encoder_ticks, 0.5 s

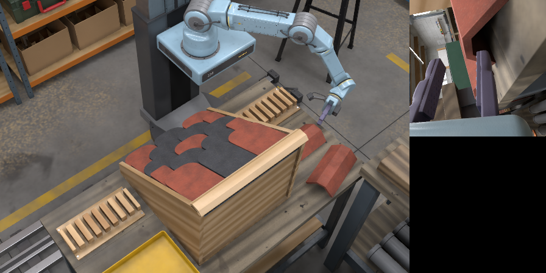R joints -32 79 1 68 145 -106 -95, 626 155 25, 27 -93 -25, -19 20 -96, 36. Torso joints 503. Base. Camera 1325 -1071 1723, -44 39 -81, 64 77 2
1680,2945,2061,2824,3694,841,972,36,503,0,0,2048

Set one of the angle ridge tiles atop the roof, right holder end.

1734,2946,2054,2862,3618,904,969,36,503,0,0,2048
